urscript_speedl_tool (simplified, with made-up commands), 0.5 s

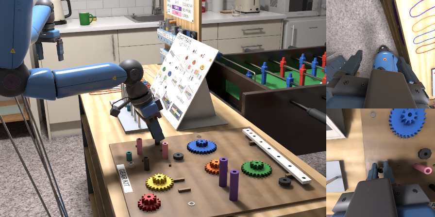R -29 486 1117, 32 94 13, 38 0 -93, 18. L -516 370 1759, 0 100 0, 95 0 -32, 94. Base. Camera 524, -1 34 94, 100 3 0

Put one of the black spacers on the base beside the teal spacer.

right: speedl(in_tool([0.015, -0.004, -0.045, 0.00, 0.00, 0.00]), a=5)
right: rq_move(255)
left: speedl(in_tool([0.000, 0.000, 0.000, 0.00, 0.00, 0.00]), a=5)
left: rq_move(0)
set_base([0.000, 0.000, 0.000])
